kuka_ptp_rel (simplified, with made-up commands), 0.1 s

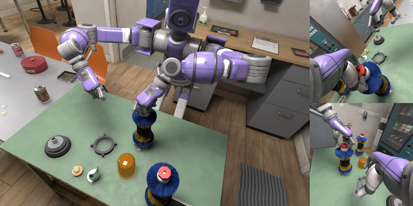R joints 123 64 -83 96 121 -68 -7, 500 -194 258, -28 28 -92, 71 71 0, 30, tips 16 16 107, 16 78 108, 6 44 75, -10 40 66. L joints 143 34 -103 114 79 -59 56, 500 7 244, 0 0 -100, -86 52 0, 19, tips 17 -23 107, 17 -70 108, 6 -44 63, -10 -43 57. Torso joints 398. Base. Camera 948 197 776, -68 -23 -70, -39 92 8

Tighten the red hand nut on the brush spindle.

R: GRIP(29.8)
L: PTP_REL {A1 -2.49, A2 0.83, A3 2.17, A4 -3.06, A5 7.41, A6 1.39, A7 -16.19}
L: GRIP(4.4)
